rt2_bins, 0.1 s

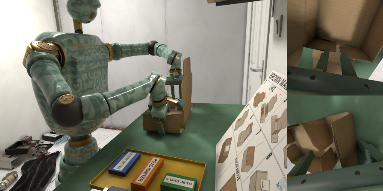R 497 -74 50, 2 53 -85, -2 -85 -53, 110. L 501 212 79, 5 0 -100, -100 2 -5, 28. Base. Camera 676 -833 349, -32 92 -23, 95 32 -6

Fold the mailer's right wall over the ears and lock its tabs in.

0 128 130 128 128 128 128 1 128 128 128 128 128 128 187 128 128 128
